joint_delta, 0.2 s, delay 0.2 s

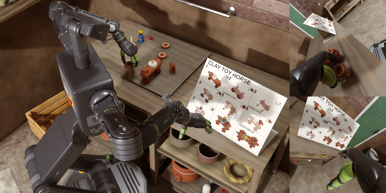R joints 19 118 -24 138 77 -42 52, 353 -347 197, 0 0 -100, 100 0 0, 96, tips 15 -12 123, 21 106 124, 4 106 125, -13 107 122, -28 104 102. L joints 19 99 -33 129 109 -42 -37, 324 292 110, 0 0 -100, -51 86 0, 49, tips 15 -15 124, 24 -79 125, 6 -80 125, -10 -43 55, -22 -42 51. Torso joints 351. Base. Camera -204 -1163 1359, 28 66 -70, 91 -41 -3

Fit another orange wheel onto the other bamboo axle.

L495496495499491507500485t502483498i499509499m500509498r500500500l501500501 B500500500
